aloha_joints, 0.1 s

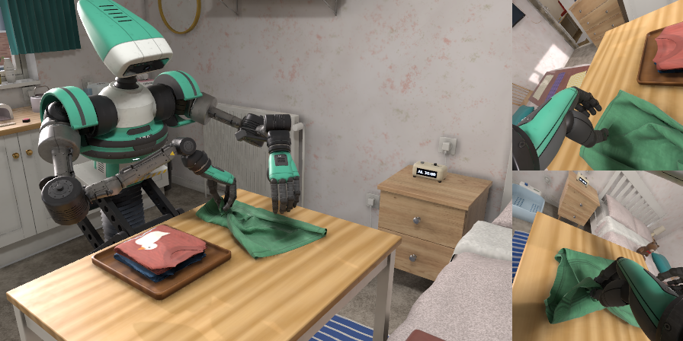R joints 68 32 -66 119 53 -72 16, 438 44 50, 5 -2 -100, 49 87 1, 0, tips 16 41 125, 22 54 127, 3 49 126, -13 47 121, -28 50 110. L joints 78 24 -53 79 63 -73 -2, 642 39 107, -1 -1 -100, -71 70 0, 37, tips 15 -21 125, 21 -72 126, 4 -72 126, -13 -73 121, -28 -75 109. Torso joints 171. Base. Camera 1339 -851 604, -61 71 -33, 76 65 -2
[1.366, 0.419, -0.917, 1.383, 1.104, -1.274, -0.026, 0.38, 0.015, -0.021, 0.125, 0.021, -0.072, 0.126, 0.004, -0.072, 0.126, -0.013, -0.073, 0.121, -0.028, -0.075, 0.109, 1.181, 0.560, -1.145, 2.086, 0.918, -1.255, 0.281, 0.00, 0.016, 0.041, 0.125, 0.022, 0.054, 0.127, 0.003, 0.049, 0.126, -0.013, 0.047, 0.121, -0.028, 0.050, 0.110, 0.171, 0.000, 0.000, 0.000]

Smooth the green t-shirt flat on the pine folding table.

[1.392, 0.330, -0.933, 1.283, 1.119, -1.259, -0.103, 0.38, 0.015, -0.021, 0.125, 0.021, -0.073, 0.126, 0.004, -0.072, 0.126, -0.013, -0.073, 0.121, -0.028, -0.075, 0.109, 1.181, 0.560, -1.145, 2.086, 0.918, -1.254, 0.280, 0.00, 0.021, 0.083, 0.099, 0.019, 0.028, 0.113, 0.005, 0.035, 0.118, -0.013, 0.047, 0.121, -0.028, 0.049, 0.110, 0.171, 0.000, 0.000, 0.000]
